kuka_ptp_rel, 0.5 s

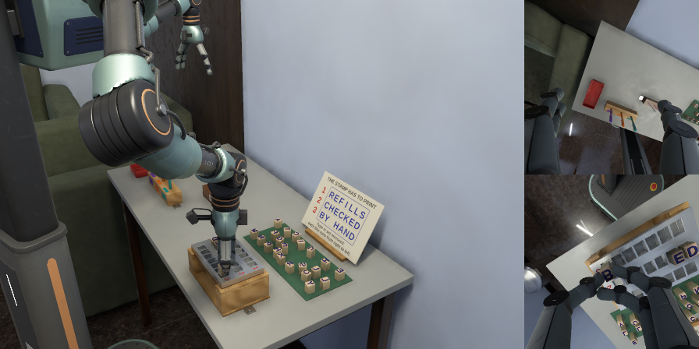R joints -51 39 115 29 -60 -25, 149 -366 116, -1 3 -100, 75 66 2, 0, tips 0 -18 145, 12 9 144, -12 -12 128. L joints 53 0 54 0 -108 90, 656 237 375, 0 0 -100, 0 -100 0, 126, tips 0 75 145, 12 -74 147, -12 -74 147. Torso joints 922. Base. Camera -433 -934 733, 70 56 -44, 62 -78 -1

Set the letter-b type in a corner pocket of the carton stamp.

R: PTP_REL {A1 1.52, A2 -2.66, A3 -2.57, A4 -0.73, A5 0.27, A6 -2.68}
R: GRIP(0.3)
